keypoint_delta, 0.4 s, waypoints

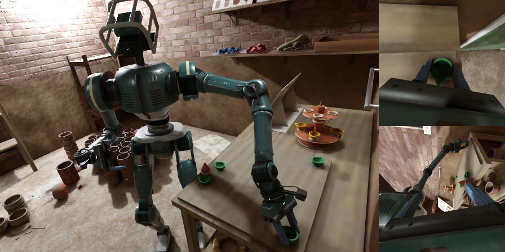R -372 472 786, 97 -11 -20, 3 93 -35, 110. L 232 615 436, 27 88 -39, -81 -1 -58, 48. Base. Camera 655, -6 43 90, 99 13 0

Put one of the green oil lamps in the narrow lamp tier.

L501444502505501503496500496 B500500500
